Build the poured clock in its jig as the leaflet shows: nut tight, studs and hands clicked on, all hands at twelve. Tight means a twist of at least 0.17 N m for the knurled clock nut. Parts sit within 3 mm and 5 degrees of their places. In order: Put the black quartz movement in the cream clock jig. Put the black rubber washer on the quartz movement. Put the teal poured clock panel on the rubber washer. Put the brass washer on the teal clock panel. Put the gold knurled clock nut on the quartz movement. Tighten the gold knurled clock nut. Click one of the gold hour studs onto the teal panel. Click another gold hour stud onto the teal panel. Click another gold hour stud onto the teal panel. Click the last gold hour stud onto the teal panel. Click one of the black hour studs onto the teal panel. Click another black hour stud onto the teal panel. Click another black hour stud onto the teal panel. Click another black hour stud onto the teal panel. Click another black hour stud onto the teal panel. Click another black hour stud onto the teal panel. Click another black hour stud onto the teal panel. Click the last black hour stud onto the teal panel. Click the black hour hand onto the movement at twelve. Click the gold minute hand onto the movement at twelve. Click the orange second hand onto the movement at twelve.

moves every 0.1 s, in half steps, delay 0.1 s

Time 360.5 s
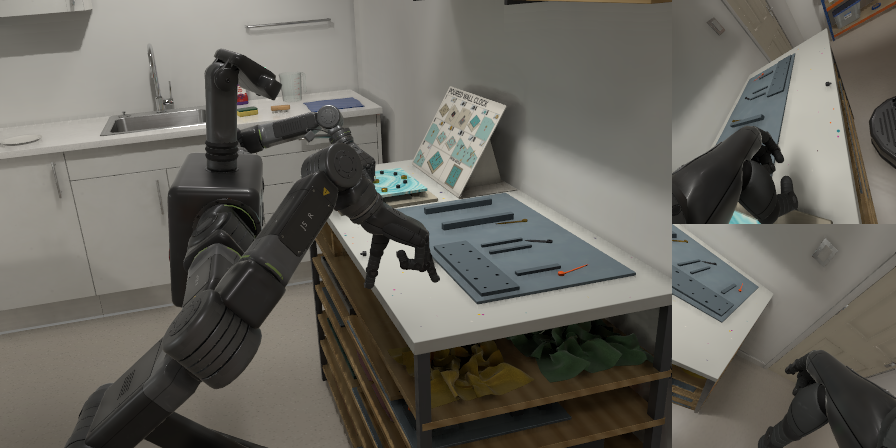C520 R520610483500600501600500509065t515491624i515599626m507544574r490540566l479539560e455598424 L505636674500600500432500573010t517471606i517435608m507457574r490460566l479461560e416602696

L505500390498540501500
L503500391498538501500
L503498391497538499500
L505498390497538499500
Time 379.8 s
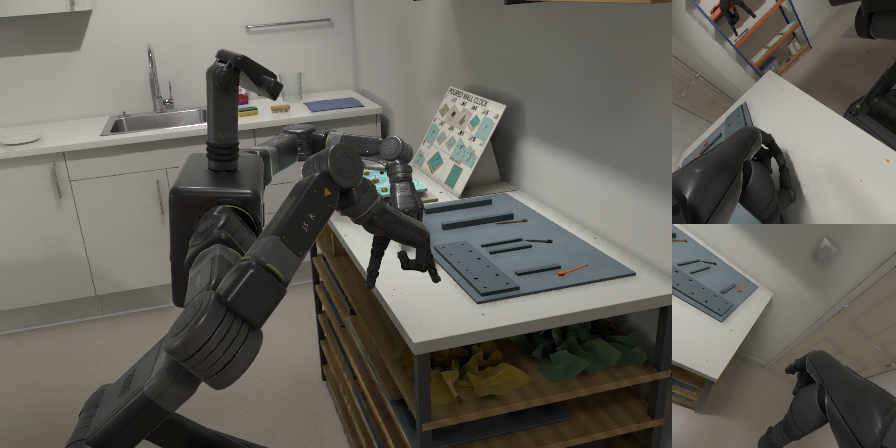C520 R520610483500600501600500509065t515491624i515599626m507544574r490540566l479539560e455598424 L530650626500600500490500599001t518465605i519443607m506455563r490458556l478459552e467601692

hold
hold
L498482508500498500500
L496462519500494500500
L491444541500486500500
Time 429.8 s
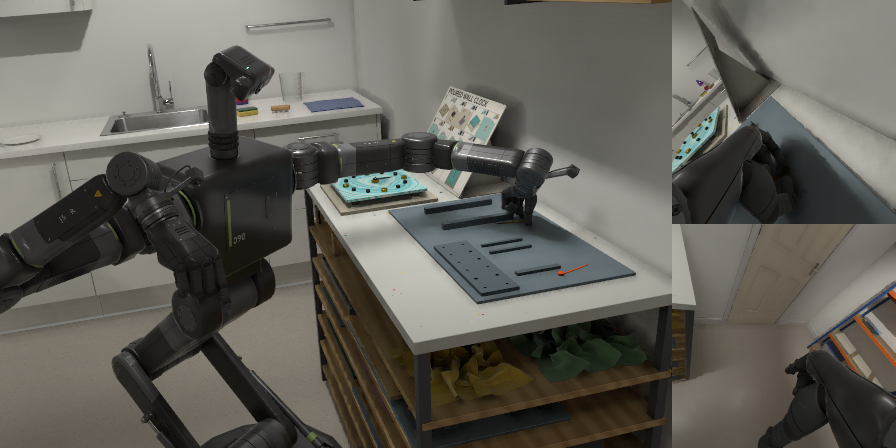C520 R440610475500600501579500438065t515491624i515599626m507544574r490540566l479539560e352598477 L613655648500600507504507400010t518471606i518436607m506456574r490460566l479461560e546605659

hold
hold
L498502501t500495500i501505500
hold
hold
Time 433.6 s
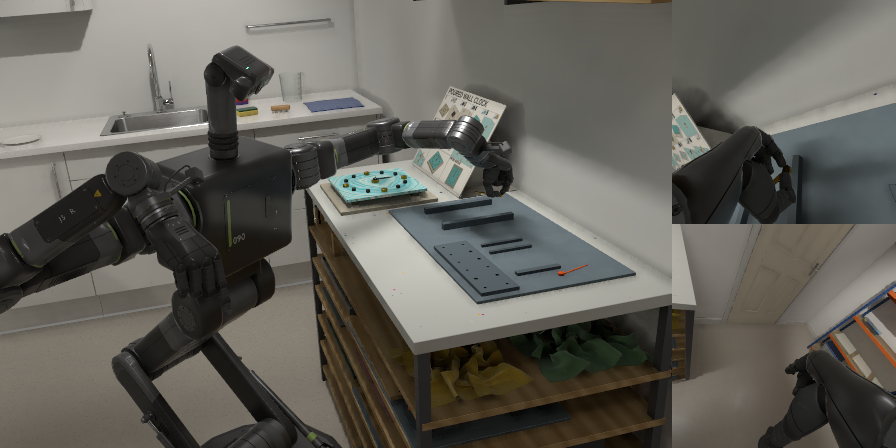C520 R440610476500600501579500438065t515491624i515599626m507544574r490540566l479539560e352598477 L596635646506600505422508438001t518466606i518442608m506456567r490458559l478459554e526600690

L477498498498536501500
L479498497498534501500
L481500496500528500500
L486500497500520500500
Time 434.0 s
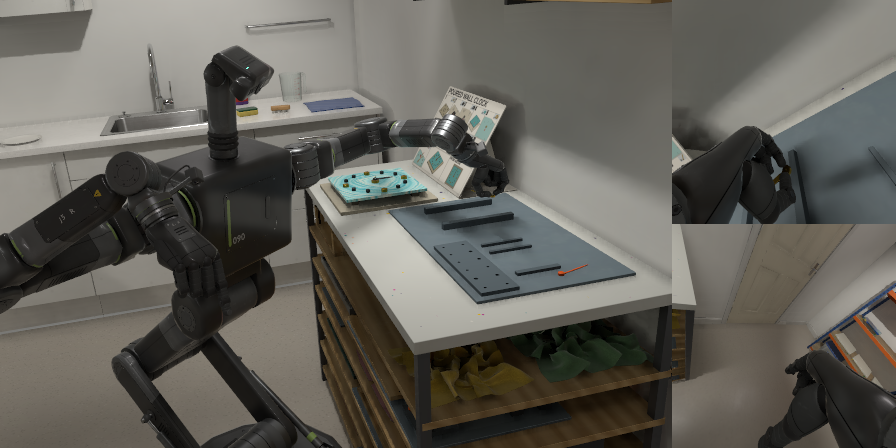C520 R440610476500600501579500438065t515491624i515599626m507544574r490540566l479539560e352598477 L591635645507600503408507460001t518466606i518442608m506456567r490458559l478459554e518601697

L492498498500514500500
hold
hold
hold
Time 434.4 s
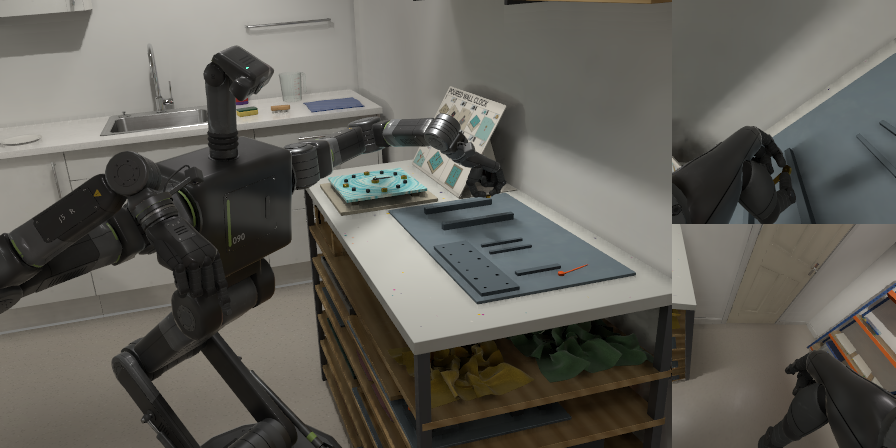C520 R440610476500600501579500438065t515491624i515599626m507544574r490540566l479539560e352598477 L589635645507600502405508471001t518466606i518442608m506456567r490458559l478459554e514601699

hold
hold
L502500499
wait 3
B497503503
B487511513
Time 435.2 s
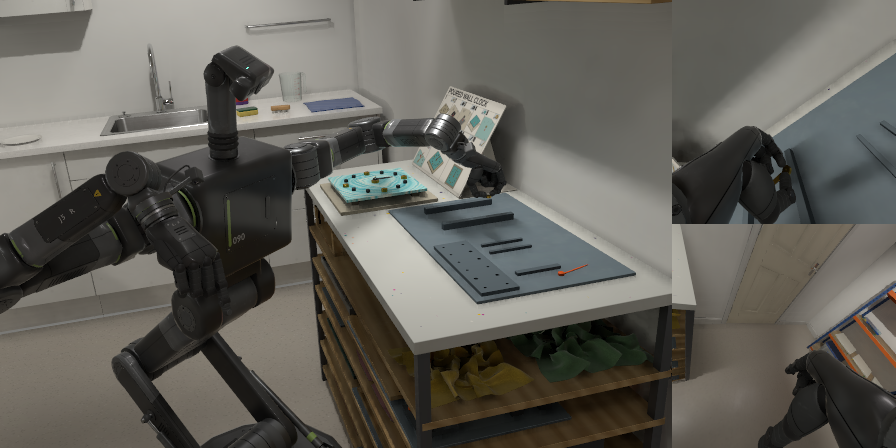C520 R440610476500600501579500438065t515491624i515599626m507544574r490540566l479539560e352598477 L589635645507600502405507470001t518466606i518442608m506456567r490458559l478459554e514601699

B475521525
B466529535
B462532539
B464531537
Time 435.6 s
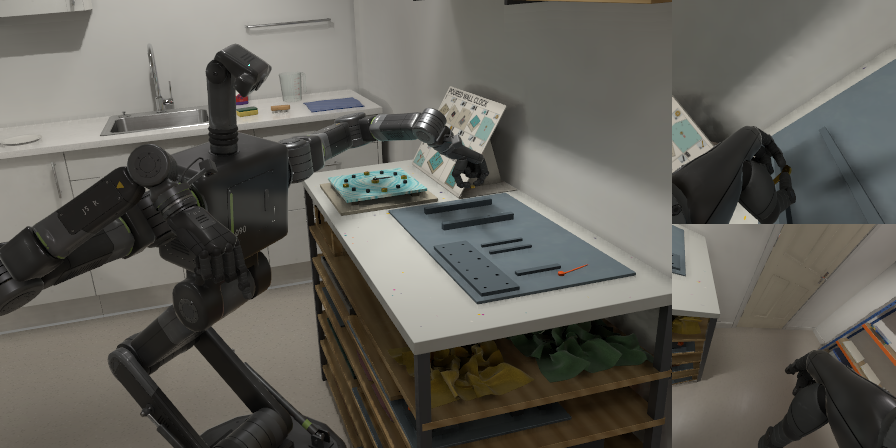C520 R447610492500600501583500445065t515491624i515599626m507544574r490540566l479539560e358598484 L581635673507600503408507462001t518466606i518442608m506456567r490458559l478459554e504601717

B472524528
B484513517
B493506509
B491512512
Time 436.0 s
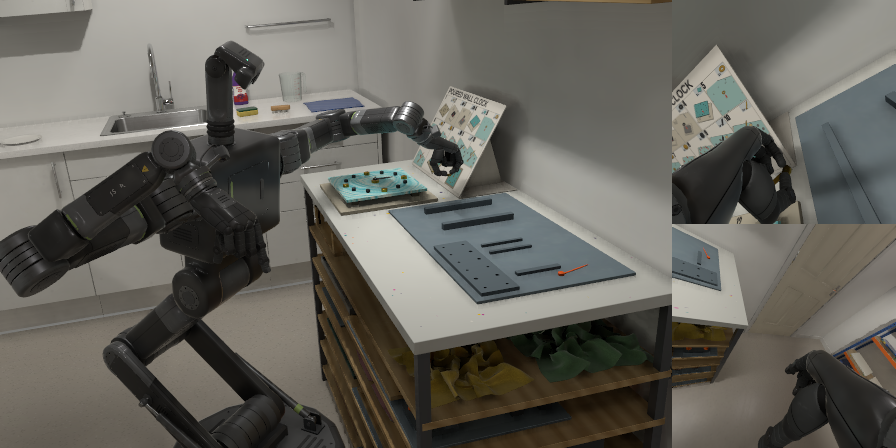C520 R451609508500600500587500451065t515491624i515599626m507544574r490540566l479539560e364598495 L571635699507600502411507456001t518466606i518442608m506456567r490458559l478459554e490601739

B481524523
B472533534
B468538538
B469537536
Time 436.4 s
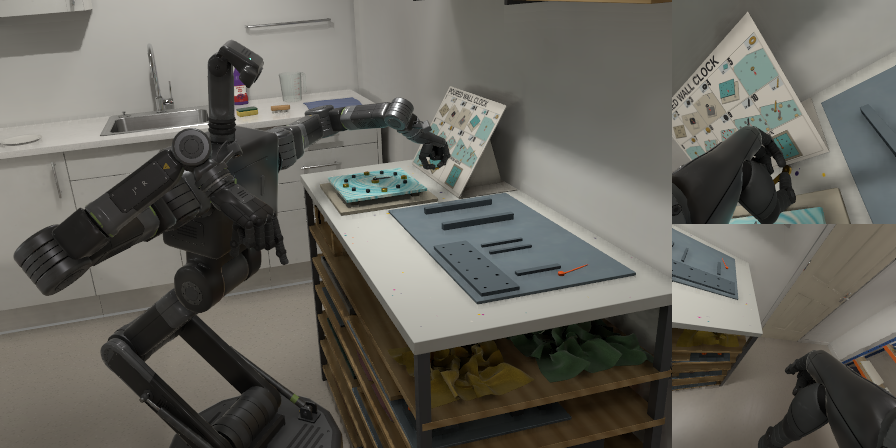C520 R458610523500600501591500458065t515491624i515599626m507544574r490540566l479539560e370598502 L563635723506600504414507449001t518466606i518442608m506456567r490458559l478459554e480601755

B475529529
B486517517
hold
hold
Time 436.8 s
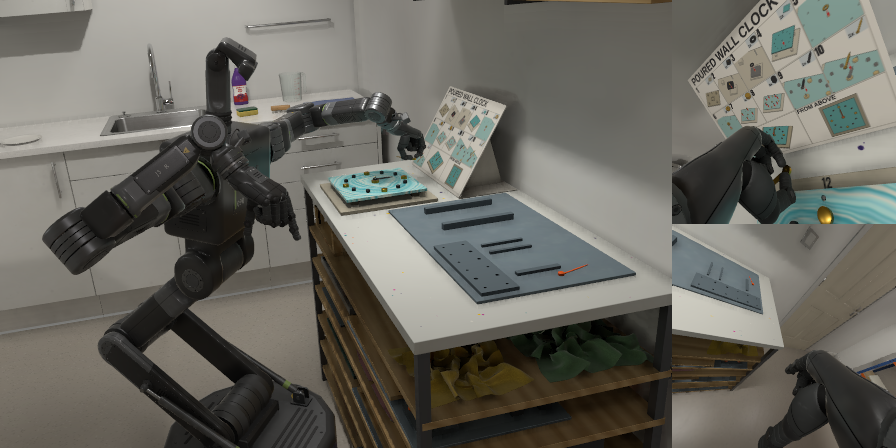C520 R461609542500600500594500465065t515491624i515599626m507544574r490540566l479539560e377598515 L552635748507600503418507443001t518466606i518442608m506456567r490458559l478459554e465601776

hold
hold
hold
hold
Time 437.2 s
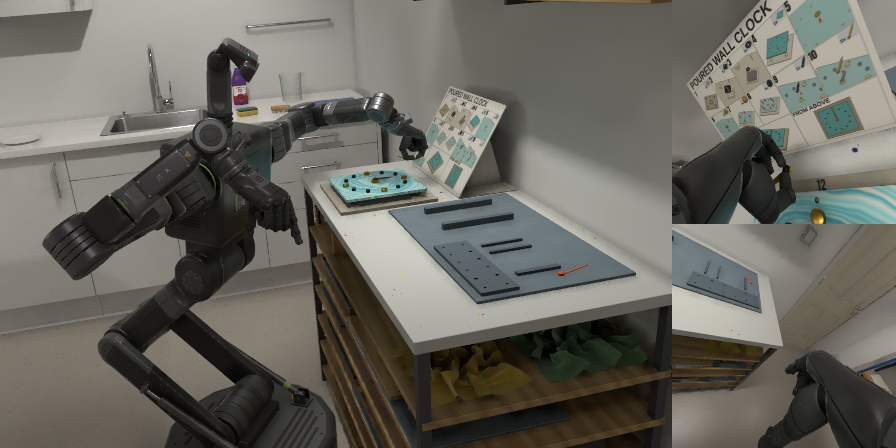C520 R462610540500600501594500465065t515491624i515599626m507544574r490540566l479539560e377598515 L553635746506600504418507443001t518466606i518442608m506456567r490458559l478459554e465601776

hold
hold
L498498497500506500500
L492498495500514500500
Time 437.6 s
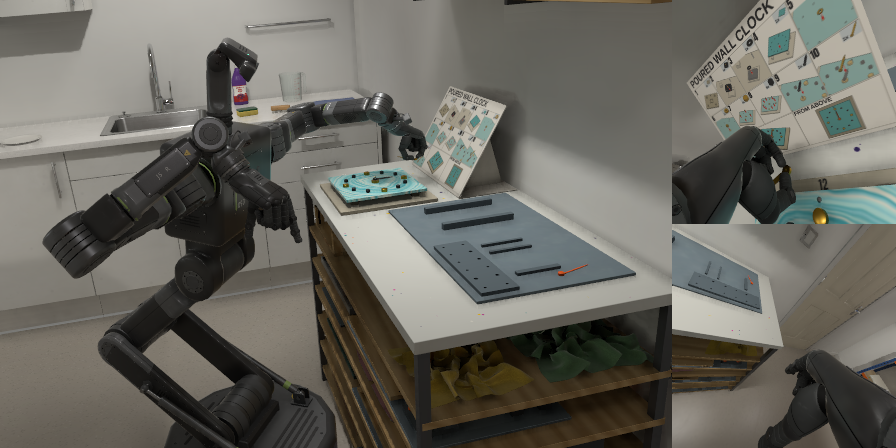C520 R462610540500600501594500465065t515491624i515599626m507544574r490540566l479539560e377598515 L553635747506600504418507443001t518466606i518442608m506456567r490458559l478459554e465601776

L487498494500524500500
L485498491500530500500
L481498489500534500500
L481498489501538497500
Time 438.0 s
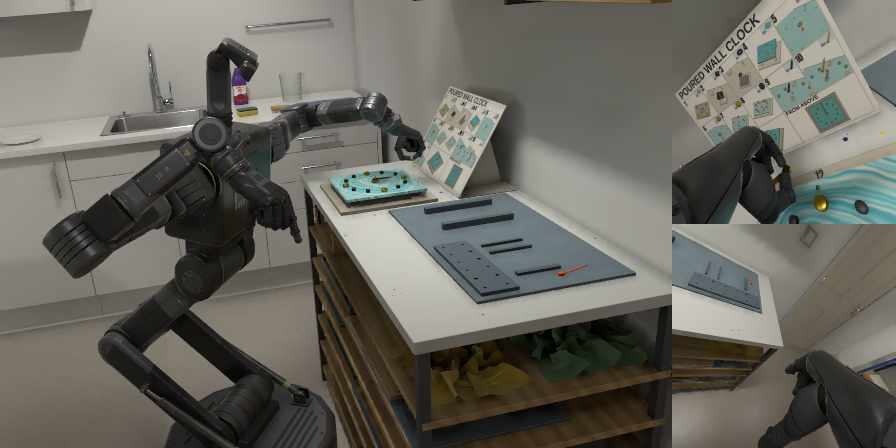C520 R462610540500600501594500465065t515491624i515599626m507544574r490540566l479539560e377598515 L550635745507600503409507459001t518466606i518442608m506456567r490458559l478459554e460601777

L481498489501538497500
L481500489499538498500i501504497
L481500489500538500500
L481498489500538500500e466510503
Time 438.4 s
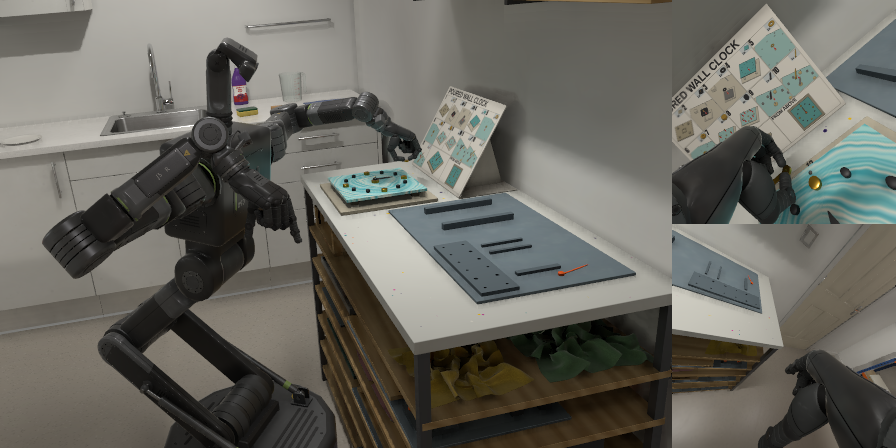C520 R461610540500600501594500465065t515491624i515599626m507544574r490540566l479539560e377598515 L545635743509600501401509486001t518466606i519443608m506456567r490458559l478459554e451601779

L481498489499538498500e469512501
L482498490499538498500
L482500490500538500500
L481500489498538501500
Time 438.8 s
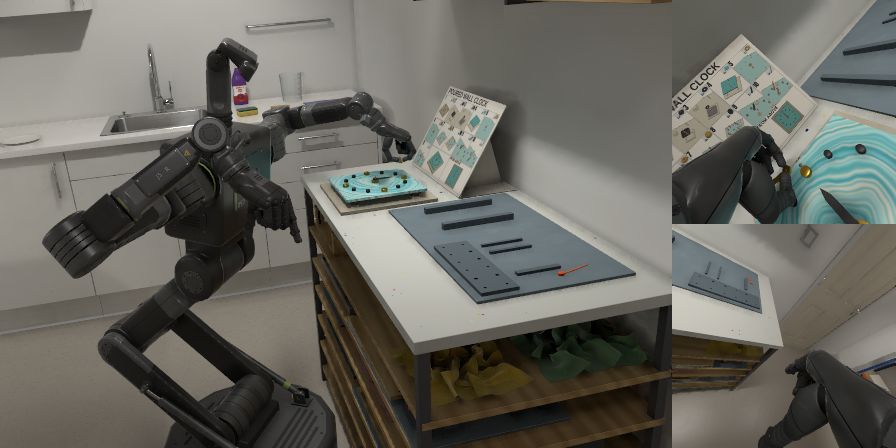C520 R461610540500600501594500465065t515491624i515599626m507544574r490540566l479539560e377598515 L541635741510600499401510514001t518466606i519443608m506456567r490458559l478459554e444603779

L481498489498538501500
L482498490500538500500
L483500489500538500500
L483500489500538500500e497514499
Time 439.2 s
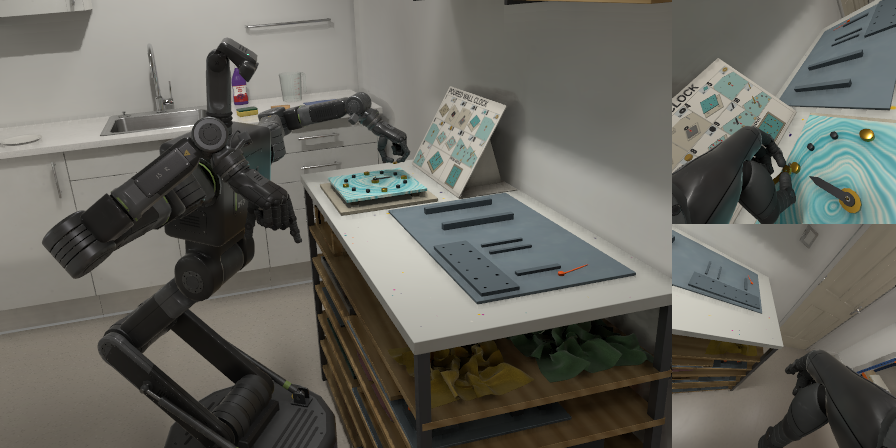C520 R461610540500600501594500465065t515491624i515599626m507544574r490540566l479539560e377598515 L537635739509600496409510541001t518466606i519443608m506456567r490458559l478459554e441604779

L481498489499538498500i500503499
L481498489499538498500
L482498490500538500500
L483500489501538502500
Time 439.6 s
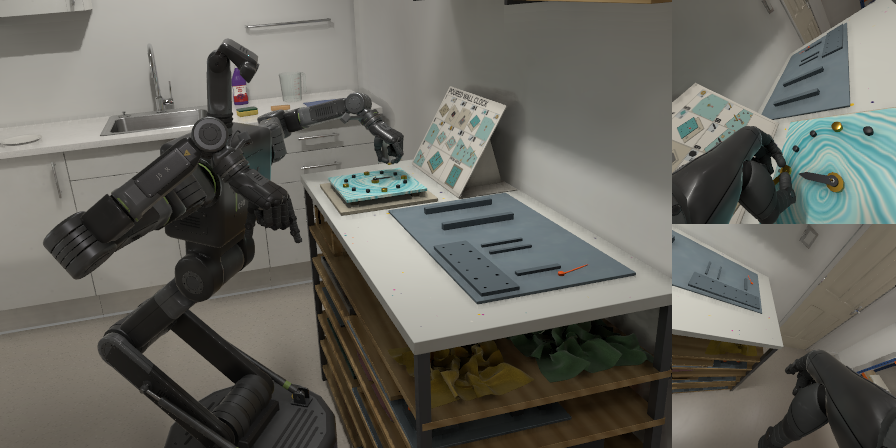C520 R461610540500600501594500465065t515491624i515599626m507544574r490540566l479539560e378599515 L533635736508599493424511564001t518466606i518443608m506456567r490458559l478459554e440606779

L482500488498538501500
L482500488498538501500
L481500489500538500500
L483498489500536500500
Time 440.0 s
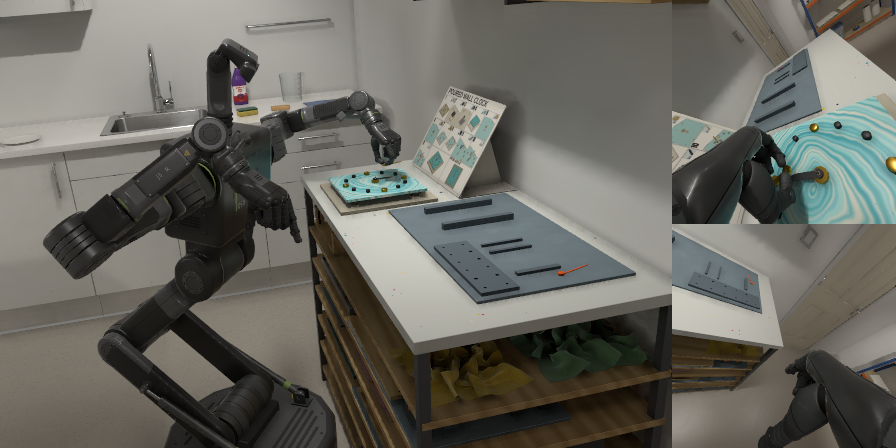C520 R461610540500600501594500465065t515491624i515599626m507544574r490540566l479539560e378599515 L528635734506599491448511585001t518466606i518443608m506456567r490458559l478459554e443607779

L483498489498538501500
L482500488498538501500
L483500489500536500500
L483500489500534500500e519504500
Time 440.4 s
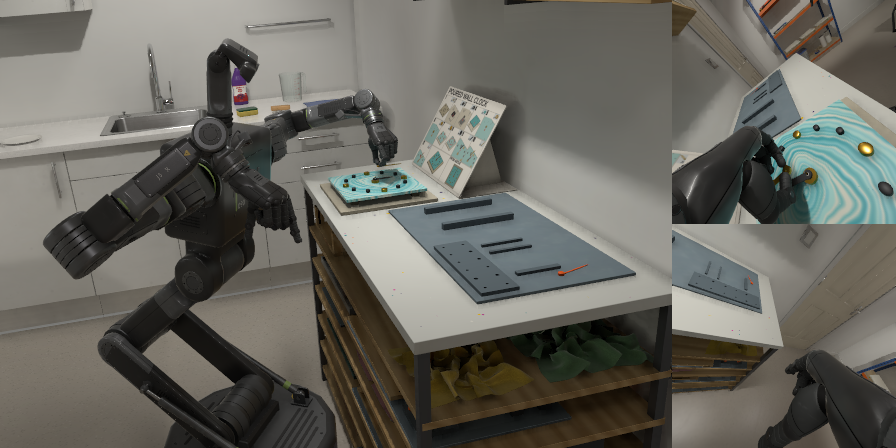C520 R461610540500600501594500465065t515491624i515599626m507544574r490540566l479539560e378599515 L524635732503599489469512595001t518466606i518443608m506456567r490458559l478459554e446607779

L487504492498526501500e516506499
L491510494498518501500
L495512496501510502500
L501510497
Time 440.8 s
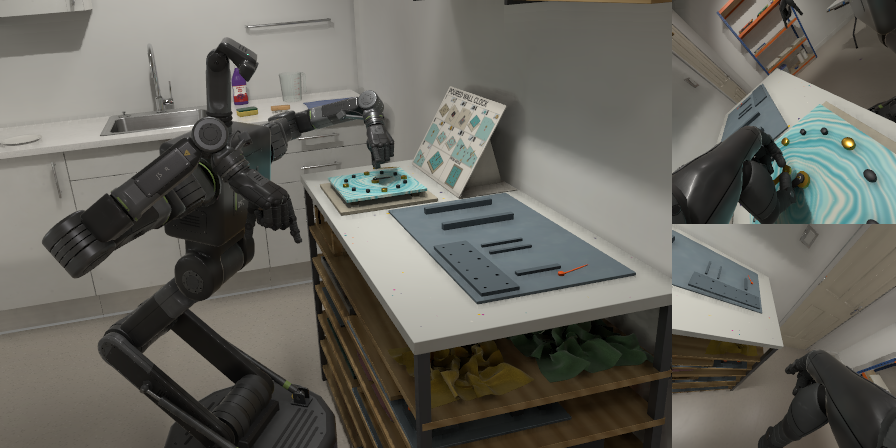C520 R461610540500600501594500465065t515491624i515599626m507544574r490540566l479539560e377598515 L521636731501599488486512598001t518466606i518443608m506456567r490458559l478459554e449607779

L502508499
L502508499
hold
hold
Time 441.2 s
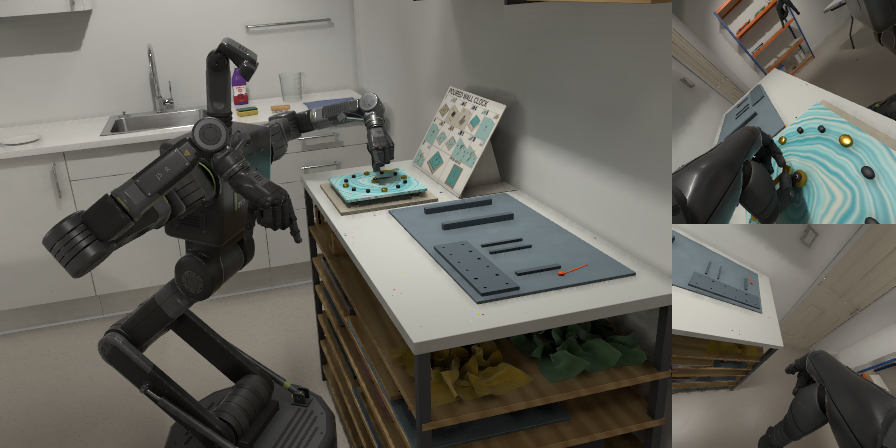C520 R461610540500600501594500465065t515491624i515599626m507544574r490540566l479539560e377598515 L521638731501599488487512598001t518466606i518443608m506456567r490458559l478459554e449607779

hold
L499506498506500494500
L497512499510502489500
L497512499509502492500
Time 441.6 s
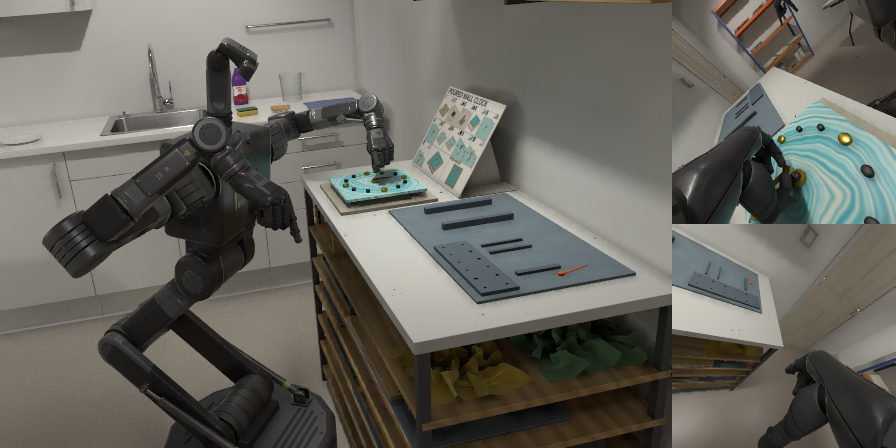C520 R462610540500600501594500465065t515491624i515599626m507544574r490540566l479539560e377598515 L521639731503600491487510599001t518466606i518443608m506456567r490458559l478459554e448607779

L500508500
L502506499
L502506499
L502504499
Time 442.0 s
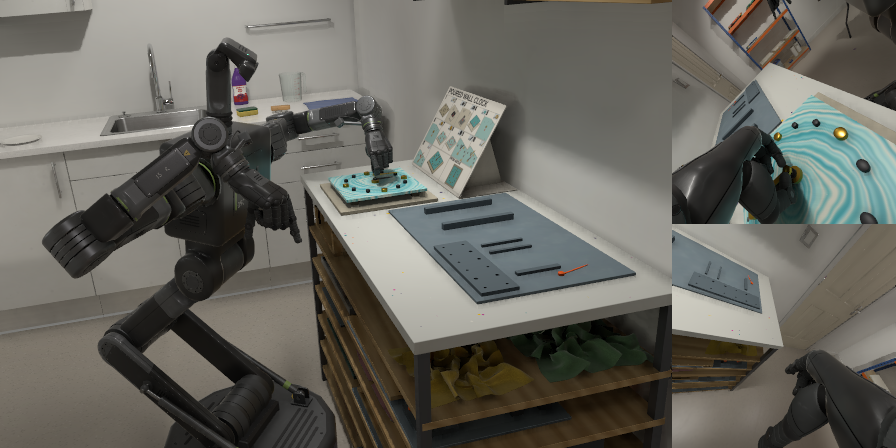C520 R461610540500600501594500465065t515491624i515599626m507544574r490540566l479539560e377598515 L521641731506600493488507599001t518466606i518443608m506456567r490458559l478459554e447608779

L502502499
L502502499
hold
L503502498
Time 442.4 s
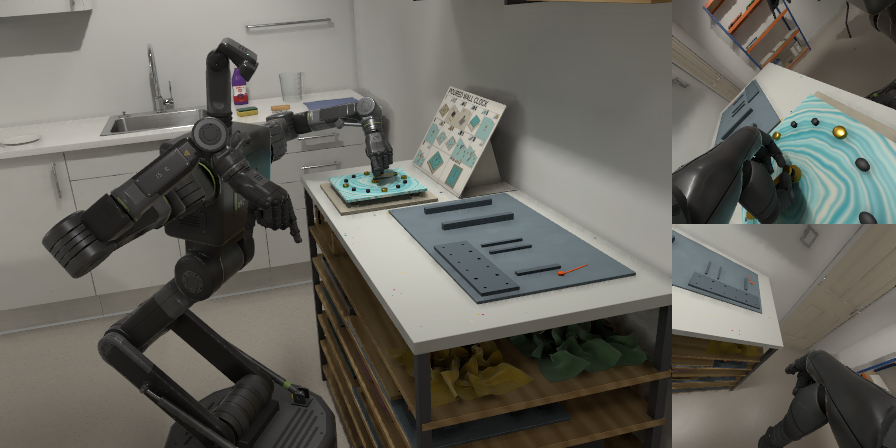C520 R461610540500600501594500465065t515491624i515599626m507544574r490540566l479539560e377598515 L521642731506600493488507599001t518466606i518443608m506456567r490458559l478459554e447608779

L503504498
hold
hold
hold
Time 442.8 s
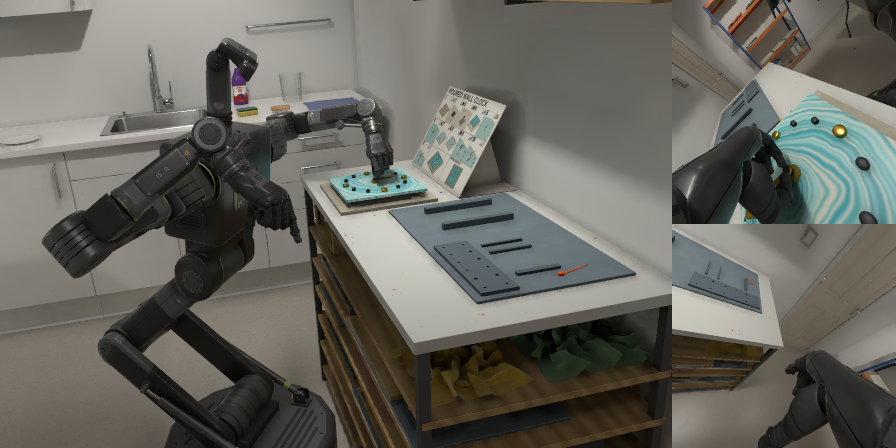C520 R461610540500600501594500465065t515491624i515599626m507544574r490540566l479539560e377598515 L521643731506600493488507599001t518466606i518443608m506456567r490458559l478459554e447607779

L501498497500504500500
L501498497500508500500
L502500499
L502502499
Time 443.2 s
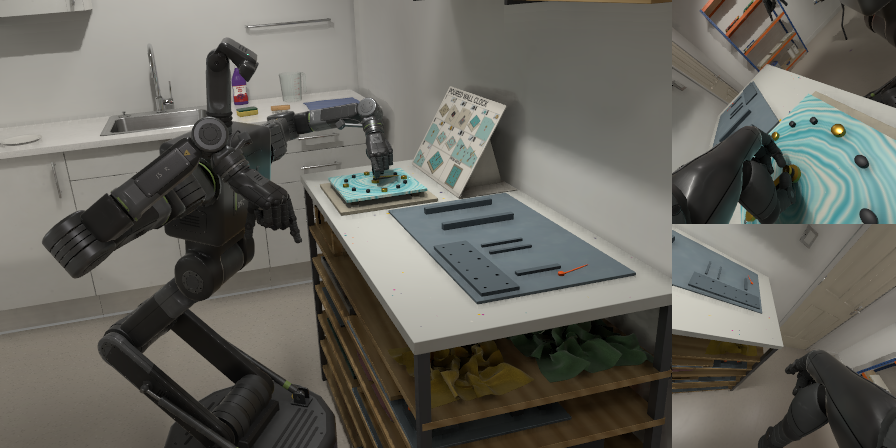C520 R461610540500600501594500465065t515491624i515599626m507544574r490540566l479539560e377598515 L521643731506600493492507599001t518466606i518443608m506456567r490458559l478459554e447607779

hold
hold
L502502499
L502504499
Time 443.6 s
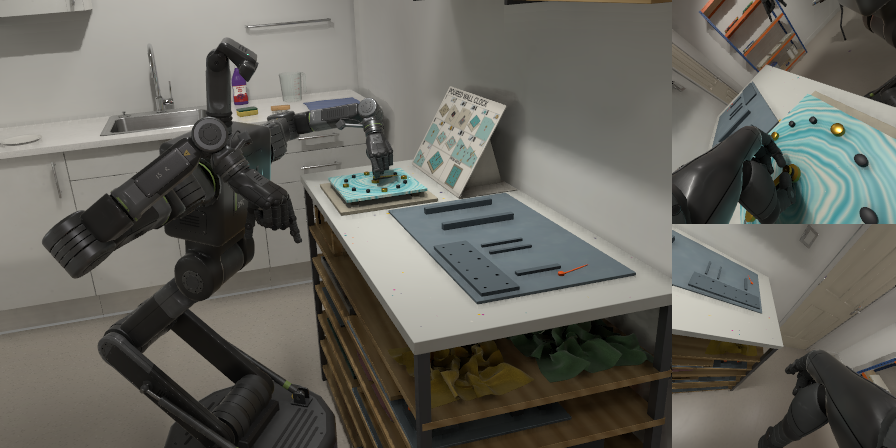C520 R461610540500600501594500465065t515491624i515599626m507544574r490540566l479539560e377598515 L521643731506600493492507599001t518466606i518443608m506456567r490458559l478459554e448607779

hold
L502504499t500497499i501504498
Li501505498m500499499r500500499
L502506499t500496498i501505497m500499498r500500498l500499499
Lt500495498i501506497r500499498l500499498
Lm500500498r500499498
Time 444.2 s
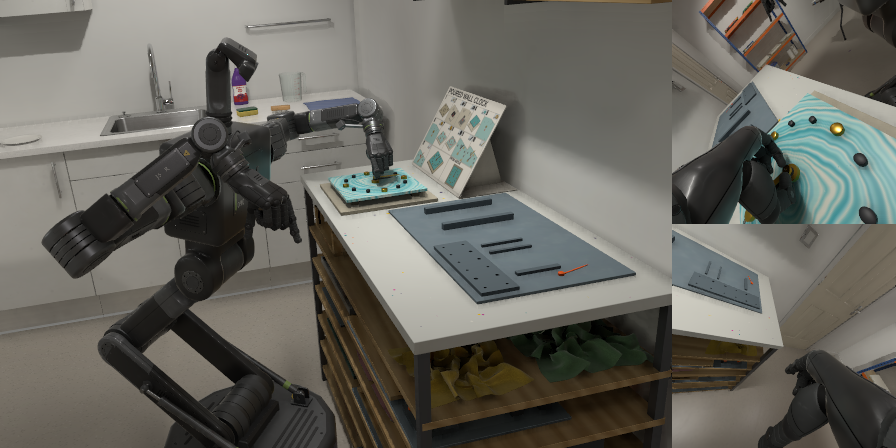C520 R461610540500600501594500465065t515491624i515599626m507544574r490540566l479539560e377598515 L521643731506600493492507599002t518466606i518442608m506455565r490458558l478459553e448607779

Li501507497m500500498
Lr499500499l500500499
L502504499
L502502499
L502498499
L502496499
Li501506497r500499499
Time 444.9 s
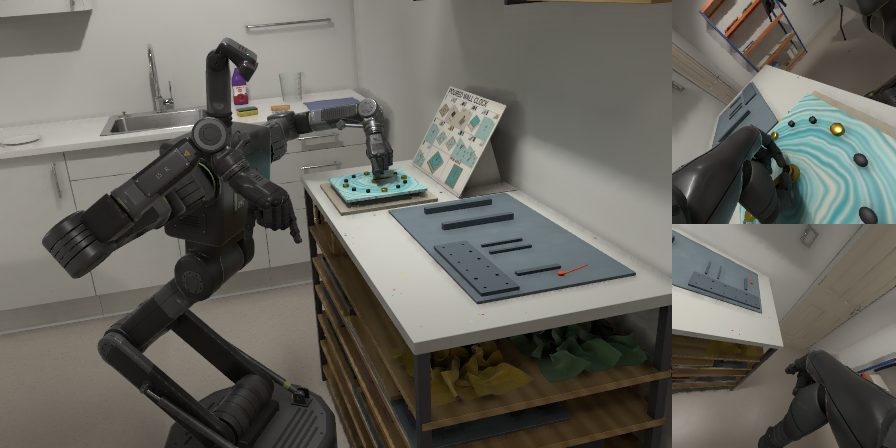C520 R461610540500600501594500465065t515491624i515599626m507544574r490540566l479539560e377598515 L521643731505600493492507599002t518466606i518443608m506455563r489457556l478458551e448607779

L502496499t500497499i501504498
Lt500496498i501504497m500500501r501500500
Li501505497
Lt500495497i501506496m500499500
Lt500496498i501504497m500500499
L502498499t500499499i500501499
L502500499t500501500i500499500m500501500
Lt500502500i500498500
L502498499t500503500i500497500
L501484497t500506501i499493500m500500504r500501502l500501502
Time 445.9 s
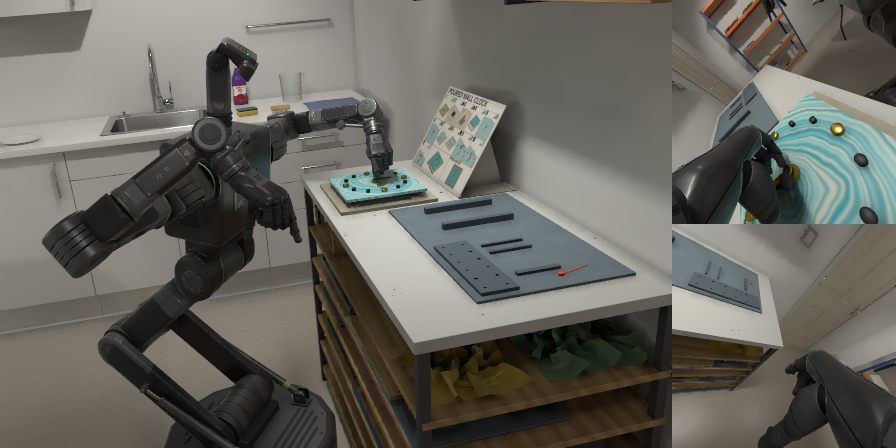C520 R461610540500600501594500465065t515491624i515599626m507544574r490540566l479539560e377598515 L521643731506600493492507599003t518467606i518442608m506456563r491457556l478458551e448607779

L501466497t500506501i499492500m500500506r500503503l500501503
L501460497t500503500m500500506r500502506l501502506
L502464499m500500506
L500478500m500500505l500500503
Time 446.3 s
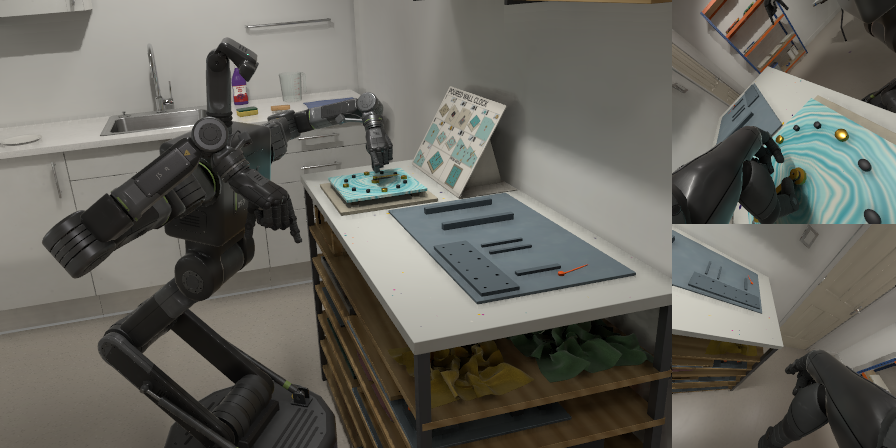C520 R461610540500600501594500465065t515491624i515599626m507544574r490540566l479539560e377598515 L521638731506600493492507599013t518473607i517434608m506456568r491460560l478460554e448607779

L502490499r500500502l500500502
Lm500500502r500500502l500500502
Ll501501502
Lr499500502 B501499499
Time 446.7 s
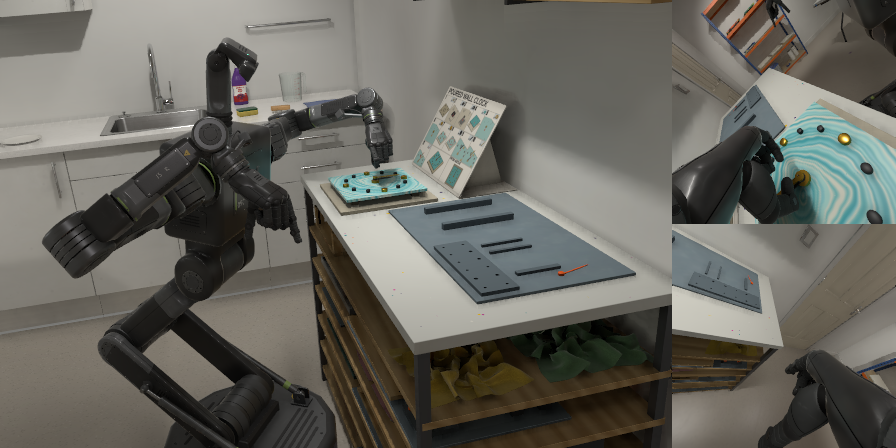C520 R461610540500600501594500465065t515491624i515599626m507544574r490540566l479539560e377598515 L521635731506600493492507599013t518472606i517433608m506456573r491460564l478460558e449607779

B505494489
B512485472
Lr500500501 B520475455
B525468445
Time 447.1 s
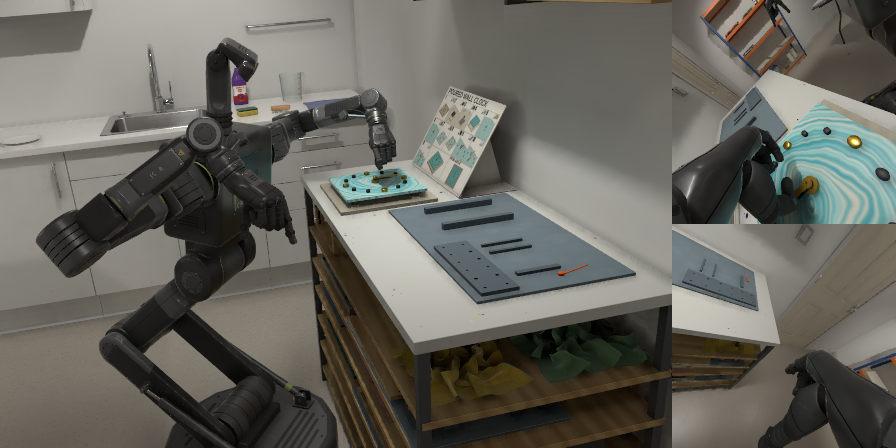C520 R458609536500600500592500461065t515491624i515599626m507544574r490540566l479539560e374598513 L525635724506600492495508600013t518472606i517433608m506456574r490460565l479461559e455607774

B525468443
B521472451
B515481467
B507492484
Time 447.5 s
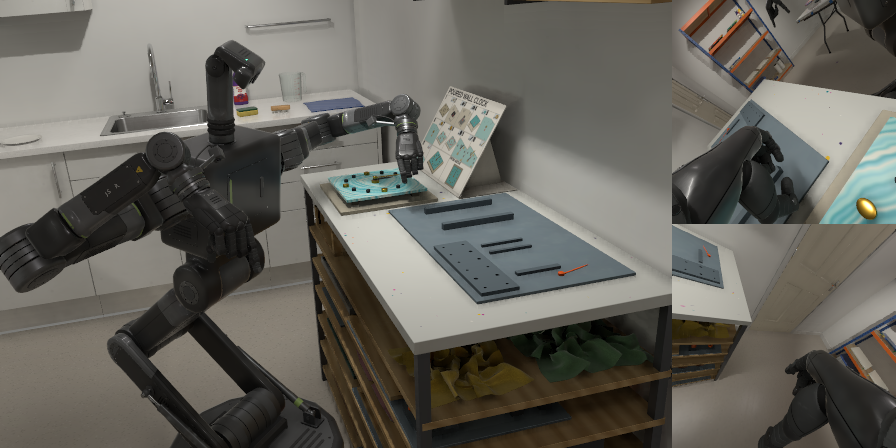C520 R444611511500600501585501447065t515491624i515599626m507544574r490540566l479539560e356598505 L541635686504600493512507599013t518472606i517433608m506456574r490460566l479461559e479606749

B506495487
B515489474
B525481456
B531475446
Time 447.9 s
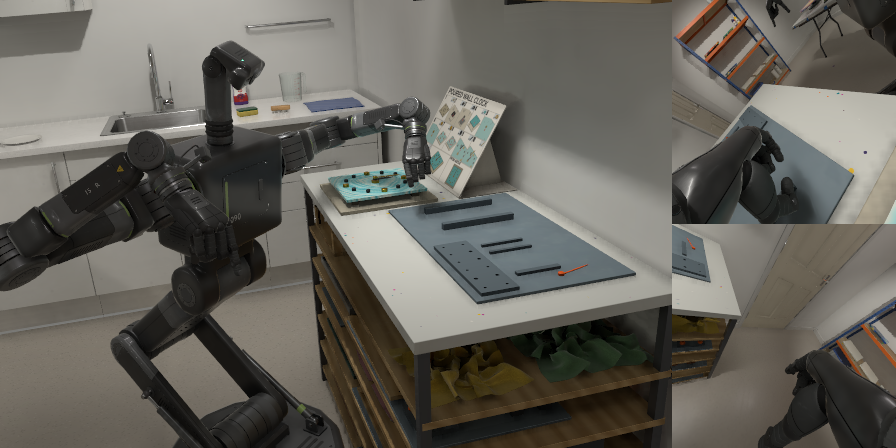C520 R438608508501600500581499442065t515491624i515599626m507544574r490540566l479539560e350598503 L545635676504600491518508598013t518472606i517433608m506456574r490460566l479461559e488607739

B532474445
B528478453
B519485468
B507494487
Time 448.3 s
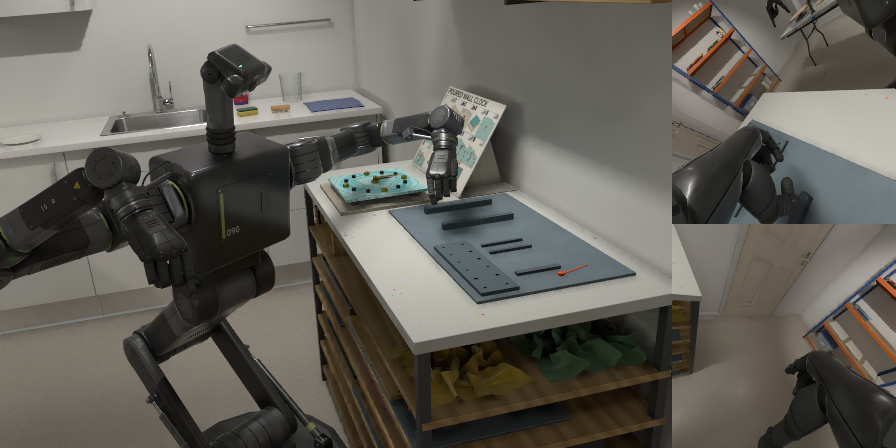C520 R424611486500600501571501430065t515491624i515599626m507544574r490540566l479539560e336598499 L556635636502600492533507594013t518472606i517433608m506456574r490460566l479461559e510606710

hold
hold
hold
hold
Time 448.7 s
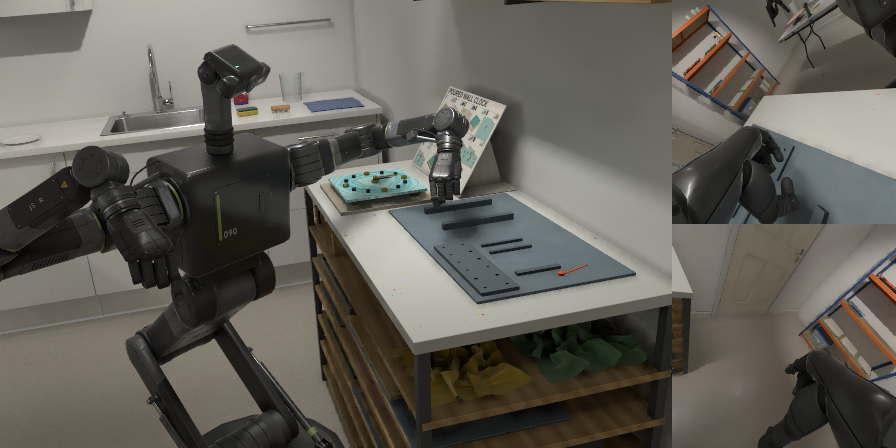C520 R421609486501600500569500428065t515491624i515599626m507544574r490540566l479539560e334598499 L556635633502600491535508593013t518472606i517433608m506456574r490460566l479461559e512607706

hold
hold
hold
L502498499i500501500
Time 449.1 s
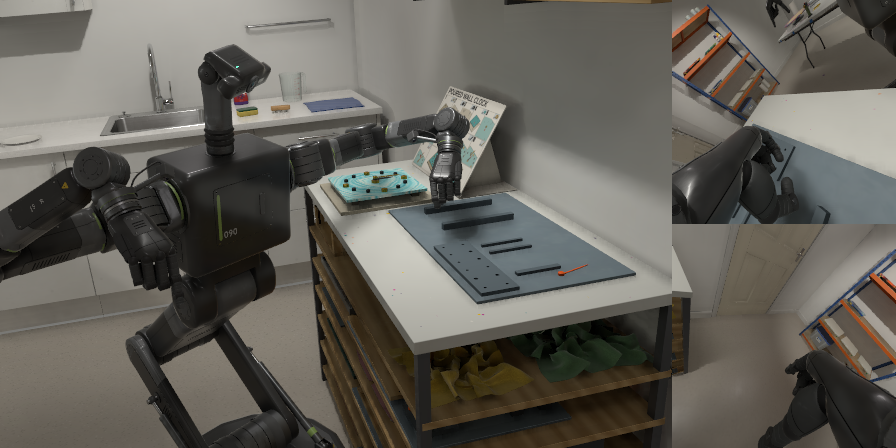C520 R421610485500600501569500428065t515491624i515599626m507544574r490540566l479539560e334598498 L557635632502600491535507593013t518472606i517433608m506456574r490460566l479461559e512607706

L508500490500494500500t500495500i501506500
L516500480500486500500
L526500466503478501500i501506500
L534498457503472501500i500506500
